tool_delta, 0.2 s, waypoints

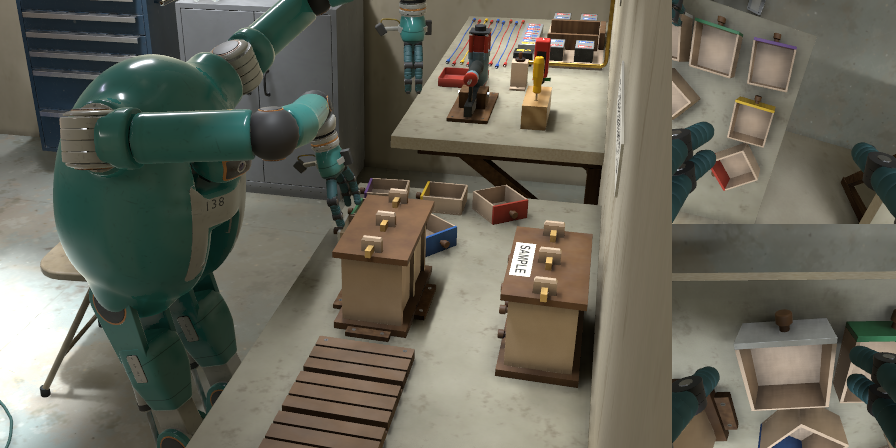R 4 813 1729, 26 96 -6, 23 0 97, 97, tips 0 -58 146, 12 57 147, -12 56 147. L 161 601 1974, 1 100 -1, 4 1 100, 103, tips 0 61 146, 12 -60 146, -12 -60 146. Base. Camera 885, -1 44 90, 100 2 0

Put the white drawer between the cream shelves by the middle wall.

R504502521500500499501t500500500i500499500m500500500 L500499500500500500501t500500500i500500500m500500500 B500501500
